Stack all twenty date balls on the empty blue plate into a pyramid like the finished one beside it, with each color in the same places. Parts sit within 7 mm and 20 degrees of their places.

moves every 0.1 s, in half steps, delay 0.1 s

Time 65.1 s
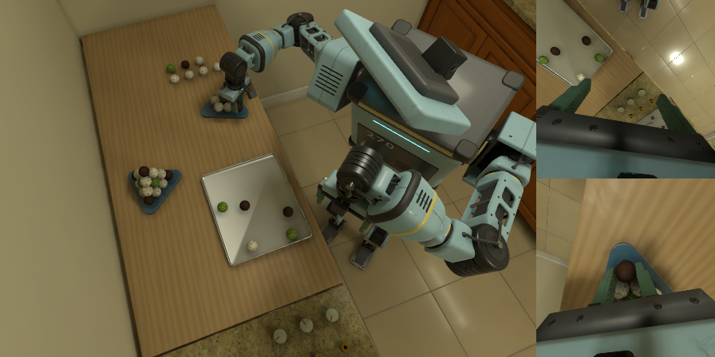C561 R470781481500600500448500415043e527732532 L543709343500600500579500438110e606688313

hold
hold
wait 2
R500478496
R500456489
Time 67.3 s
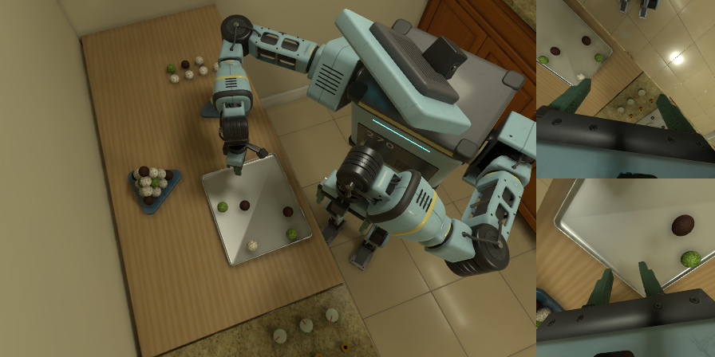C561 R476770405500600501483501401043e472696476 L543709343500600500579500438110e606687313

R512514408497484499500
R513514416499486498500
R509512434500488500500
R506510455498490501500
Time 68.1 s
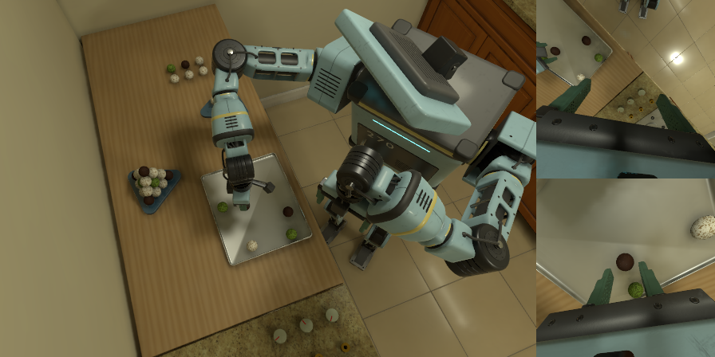C561 R480774381500600500497500400043e471693452 L543709343500600500579500438110e606687313

hold
hold
R503522501
R503542501500500500497e499506487
R500540500e499508487
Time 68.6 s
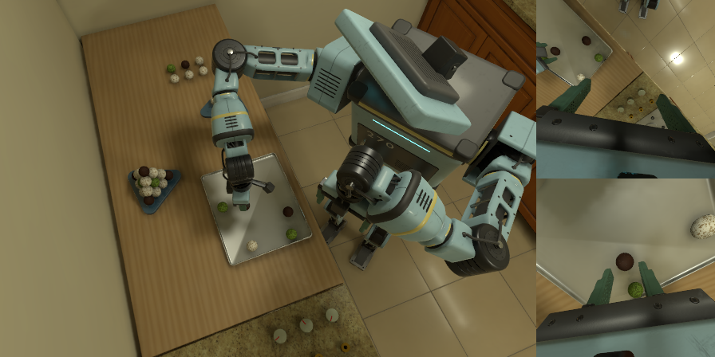C561 R480779381500600500497500400043e471694451 L543709343500600500579500438110e606688313

R497526499e500506489
R500516500500500500497
R500510500
R500504500500500500497
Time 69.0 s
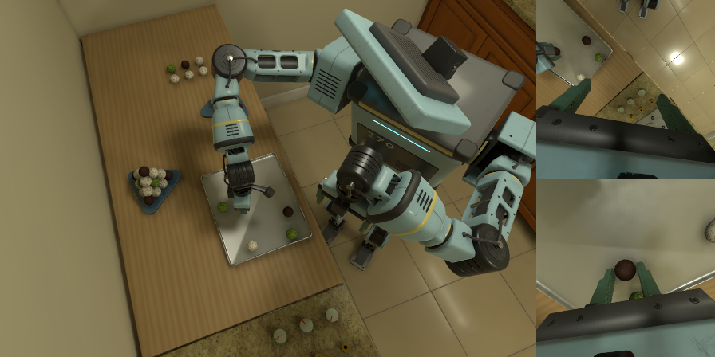C561 R480783381500600500497500400037e471695449 L543709343500600500579500438110e606687313

hold
R500500500500500500497
hold
R501496502
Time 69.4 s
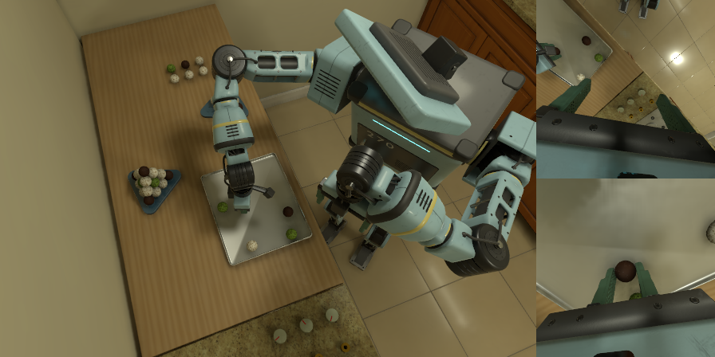C561 R480783381500600500497500400033e471695449 L543709343500600500579500438110e606687313

R498476507
R493458516500498500500
R484456542500494500500
R475464574500488500500
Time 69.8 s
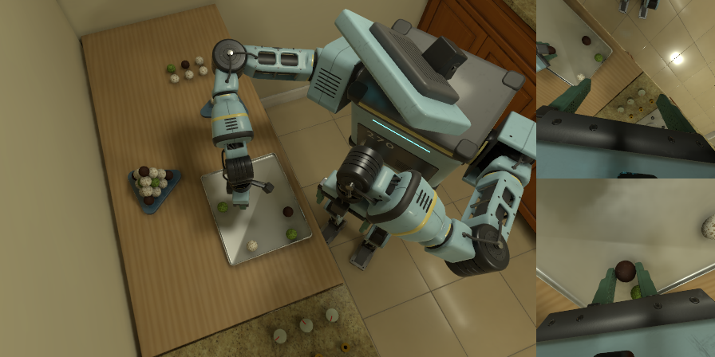C561 R478776385500600500499500400033e471692456 L543709342500600500579500438110e606687313

R467472592500486500500
R463478598500486500500
R463484600502486499500e520534614
R463488600502486499500e527546610
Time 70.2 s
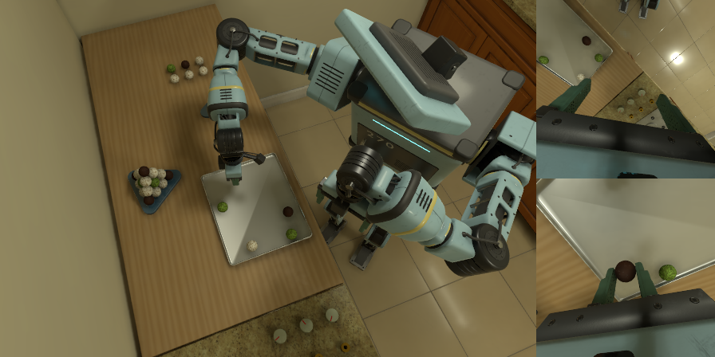C561 R471771406500600500510500401033e474696481 L543709343500600500579500438110e606687313

R461492600502486499500
R461492600502486499500
R463494600500486500500
R463496600501486502500
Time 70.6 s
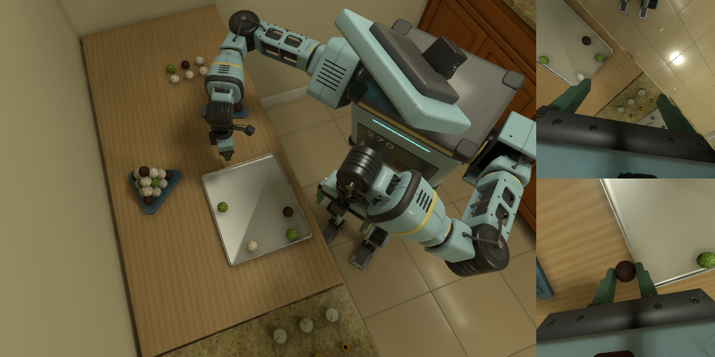C561 R462769431500600499522499403033e483709502 L543709343500600500579500438110e606687313

R462498602503486501500
R462500602502486499500e554550556
R461500600502488499500
R461502600503488501500
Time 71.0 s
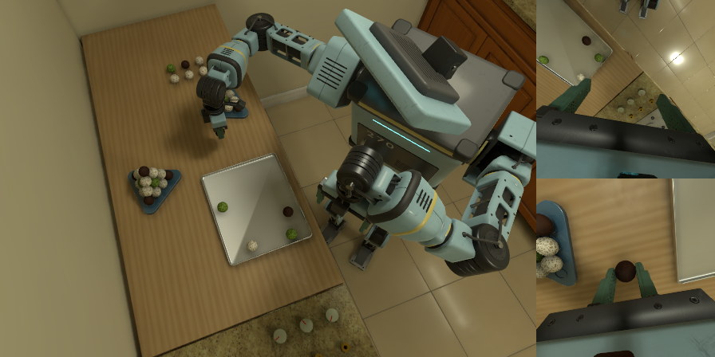C561 R453769452500600499532499405033e495721515 L543709343500600500579500438110e606687313

R461504600503486501500
R461506600500486500500
R465508593500486500500
R469510582503486501500e526508518
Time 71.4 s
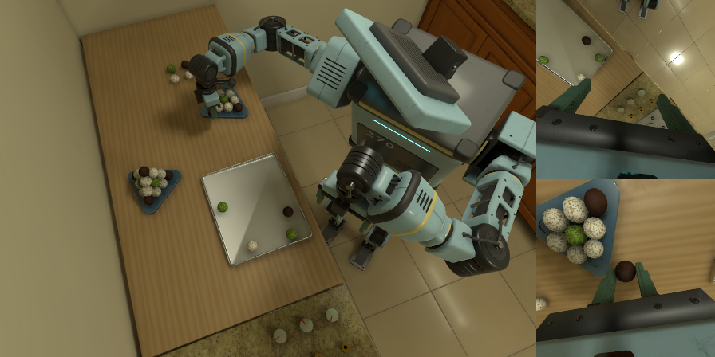C561 R447770471500600499541499409033e504728521 L543709343500600500579500438110e606687313

R476508565503486501500e518498514
R482508548502490499500
R490504525
R497502508501498502500
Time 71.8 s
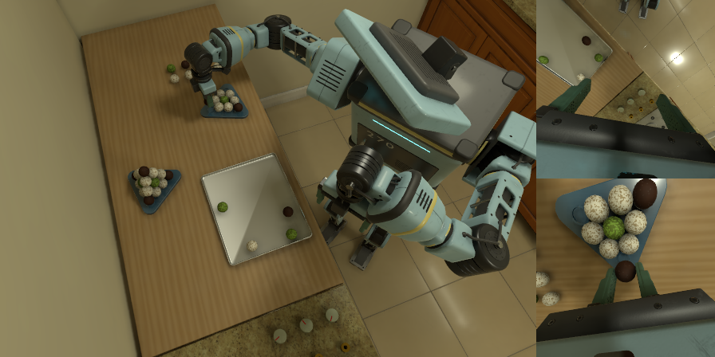C561 R443772482500600500548500412033e507728523 L543709343500600500579500438110e606687313

hold
hold
R499522498
R499542498
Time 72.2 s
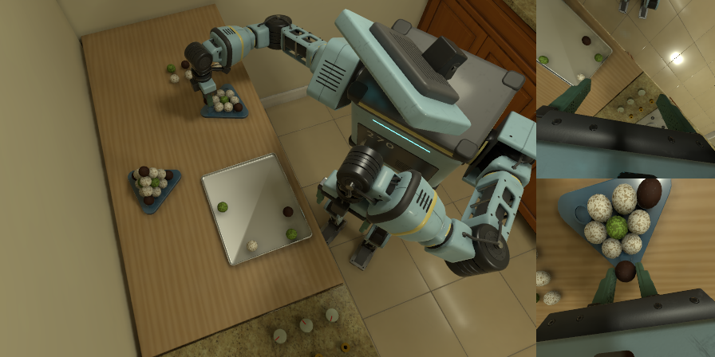C561 R442774482500600500548500412033e507728523 L543709343500600500579500438110e606687313

R500540500
R500526500
R500516500
R500510500
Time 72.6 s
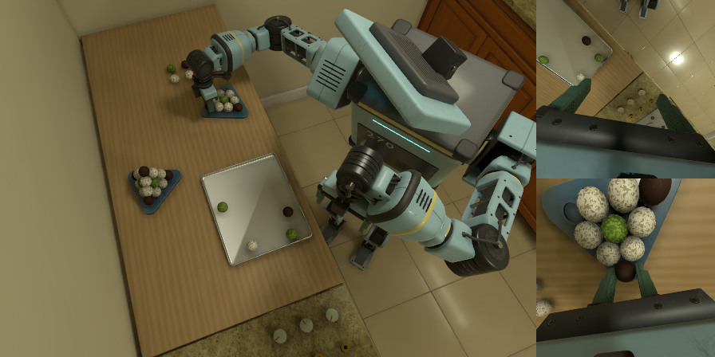C561 R442780482500600500548500412033e507729523 L543709343500600500579500438110e606687313

hold
R500502500500500500511
hold
hold
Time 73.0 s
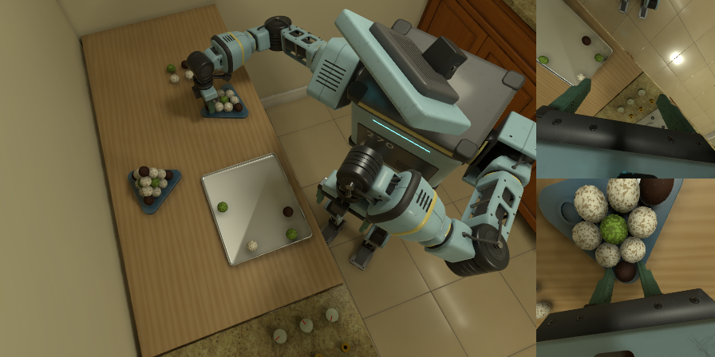C561 R442781482500600500548500412044e507729523 L543709343500600500579500438110e606687313

hold
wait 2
R500474500
R504452494
R519450467500496500500
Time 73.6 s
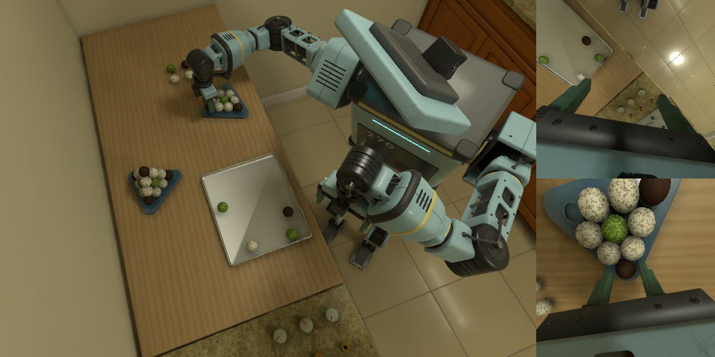C561 R443775481500600500548500412044e507729523 L543709343500600500579500438110e606687313

R534460438499490498500
R543472417499488498500
R548484409500488500500e476482488
R552490407500488500500
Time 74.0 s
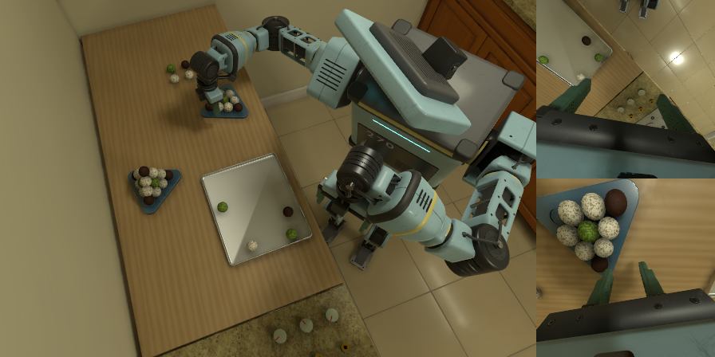C561 R453769462499600500556500417044e503726521 L543709343500600500579500438110e606688313

R555494408500488500500
R555496408500488500500
R555498408499488498500
R557498408499488498500
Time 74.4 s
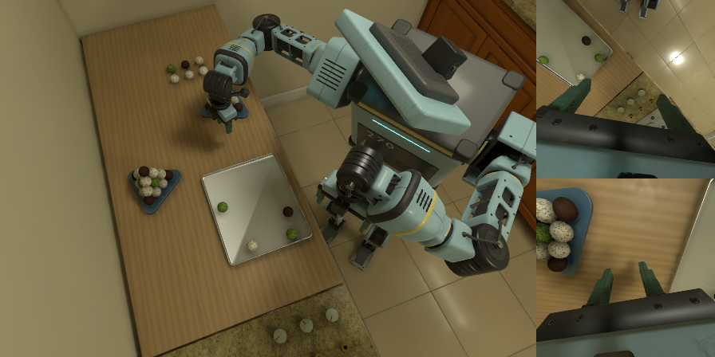C561 R465768443500600501563501422044e495721515 L543709343500600500579500438110e606687313

R557498409497490499500
R557500409497490499500
R560502411500488500500
R560504411500488500500
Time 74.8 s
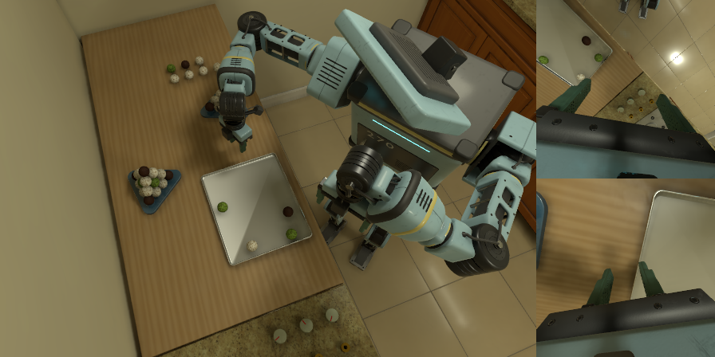C561 R478769423500600501570501428044e483709502 L543709343500600500579500438110e606687313

R562504410497488499500e455432406
R563504412497488499500e458442396
R563506412497488499500e465450387
R564506411497488499500e473454380
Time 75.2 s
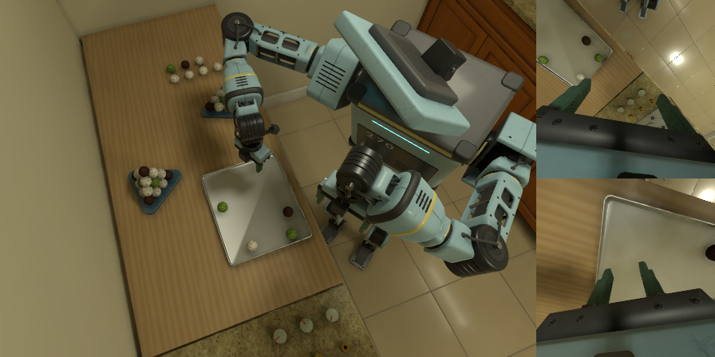C561 R492770404500600500576500434044e473695479 L543709343500600500579500438110e606688313

R565506413497488499500e484460375
R565510413500488500500e493472376
R566510415500488500500e502482377
R564510422497488499500e511488389
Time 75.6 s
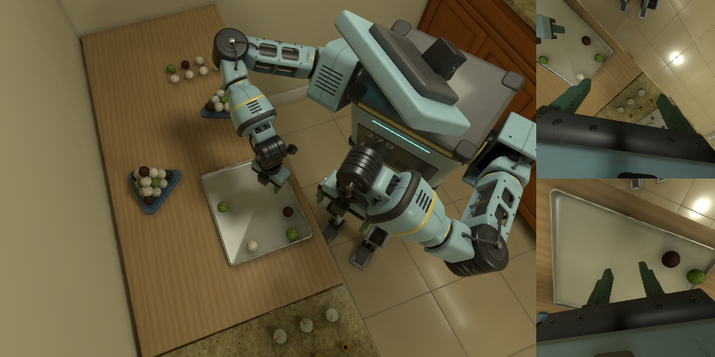C561 R506771386500600501581501442044e472688451 L543709343500600500579500438110e606687313

R559512430497488499500e516494402
R546514446499490498500e514504424
R532506460497492499500
R516504481
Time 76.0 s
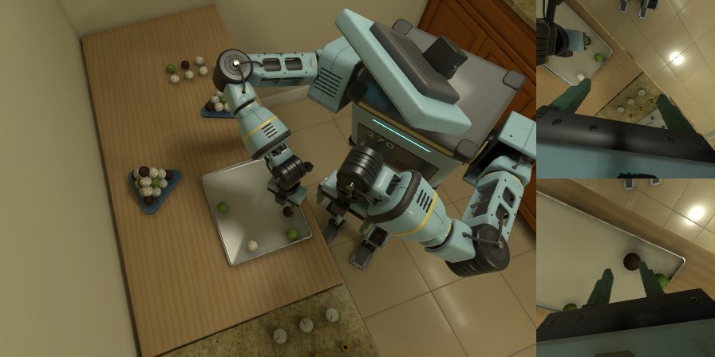C561 R515774376500600500585500447044e475688434 L543709342500600500579500438110e606688313

R504500494500498500500
R500500500500498500500
hold
R498504501
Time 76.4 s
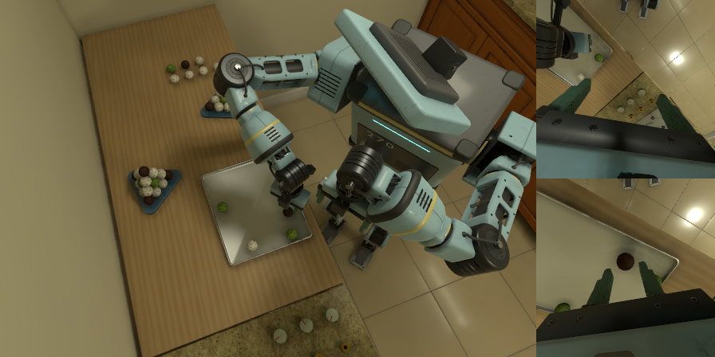C561 R515774375500600500585500448044e475688433 L543709343500600500579500438110e606687313

R498522501
R499542503500500500497
R500542500
R499528498
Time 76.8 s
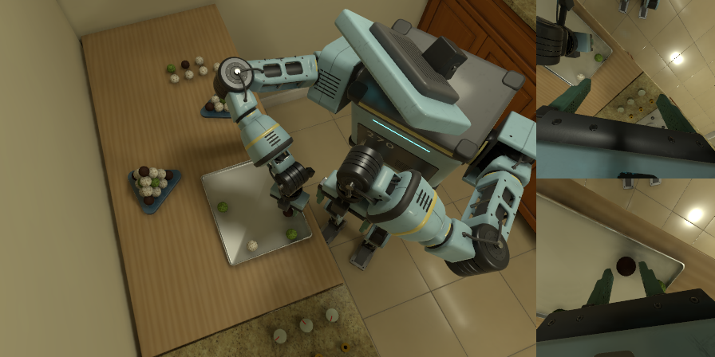C561 R515781376500600500585500448041e475691431 L543709343500600500579500438110e606688313

R500516500500500500497
R500508500
R500504500500500500497
hold
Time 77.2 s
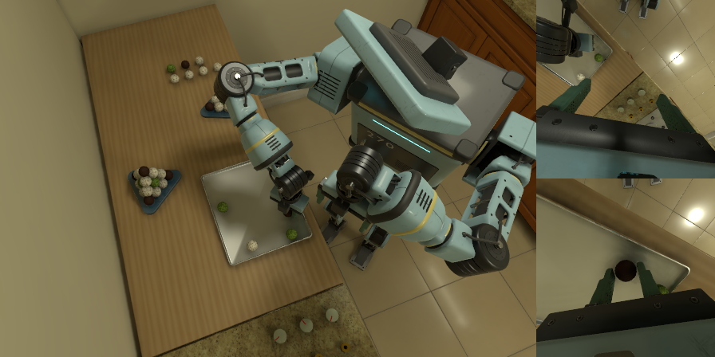C561 R515783375500600500585500448035e475692430 L543709343500600500579500438110e606687313

R501500502500500500497
hold
R498496501
R493478505
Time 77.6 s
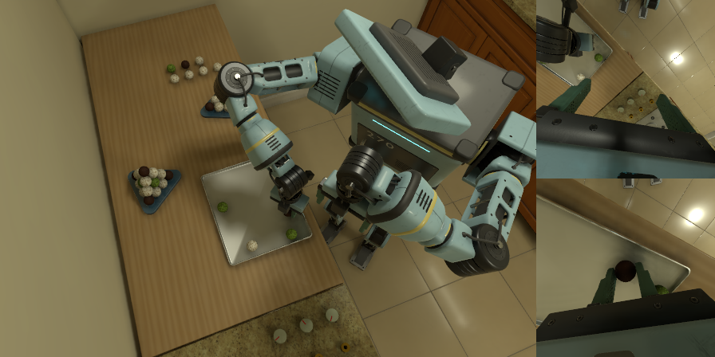C561 R515783376500600500585500448033e475692431 L543709343500600500579500438110e606687313

R486460514e492484535
R465458537500496500500e486488565
R444470560500492500497e483492594
R432478573500490500496e484502613
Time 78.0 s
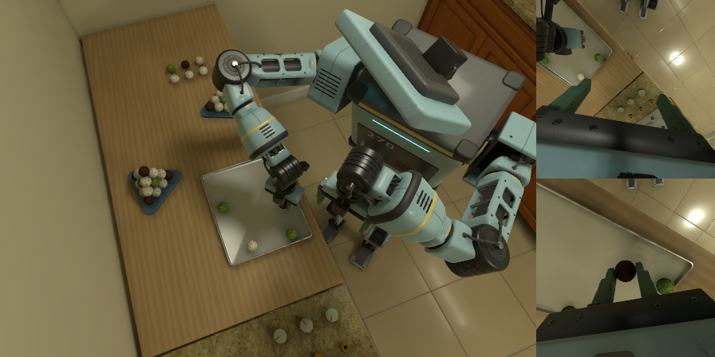C561 R508775383500600500587500451033e472689444 L543709343500600500579500438110e606687313

R429486583500488500508
R432488584501488502500
R433484583501490502500
R437490588503490501508
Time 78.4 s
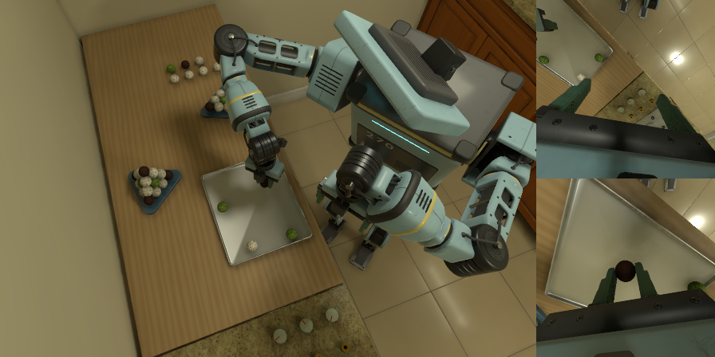C561 R491771404500600499591499459032e472693472 L543709343500600500579500438110e606688313

R439492592503490501500
R441494593503490501500
R444494594502490499500
R447494597502490499500e556578603
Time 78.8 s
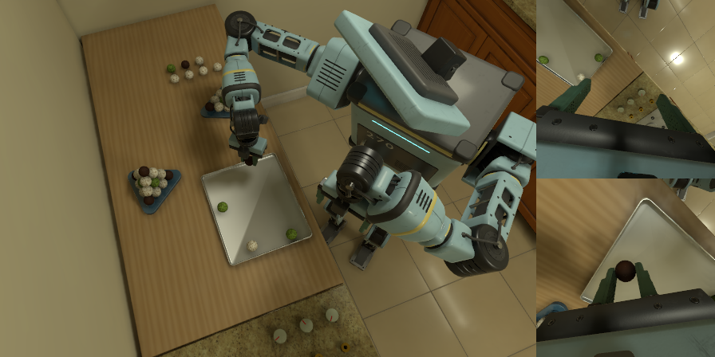C561 R479770424501600499594499467032e480706498 L543709343500600500579500438110e606688313

R448494599503488501500e563576587
R453496600503488501500e567570575
R455498601503490501500e567560564
R458498604503490501500
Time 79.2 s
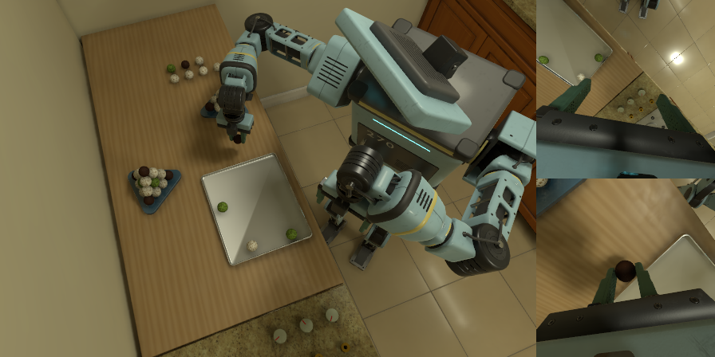C561 R469769445501600500597499475032e495721515 L543709343500600501579500438110e606688313

R461496605503490501500
R465496605501490502500
R468498607500490500500e562514538
R471500608503490501500e557494538
